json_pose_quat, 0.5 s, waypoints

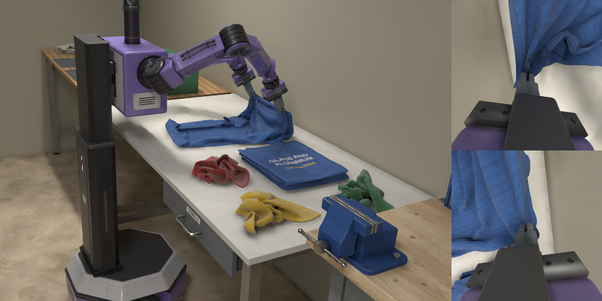R 622 -221 922, 44 0 -90, 89 -7 44, 4. L 631 38 922, 48 0 -88, -85 25 -46, 4. Base. Camera -597 -1902 1546, 46 81 -37, 88 -48 5
{"right": {"position": [0.622, -0.221, 0.922], "rotation": [0.155, 0.713, 0.664, 0.165], "gripper": 0.004}, "left": {"position": [0.631, 0.038, 0.922], "rotation": [0.193, -0.595, 0.765, -0.151], "gripper": 0.004}, "base": [0.000, 0.000, 0.000]}

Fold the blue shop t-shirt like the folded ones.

{"right": {"position": [0.642, -0.204, 0.867], "rotation": [0.173, 0.705, 0.666, 0.174], "gripper": 0.006}, "left": {"position": [0.654, 0.060, 0.872], "rotation": [0.191, -0.600, 0.762, -0.151], "gripper": 0.001}, "base": [0.000, 0.000, -0.001]}
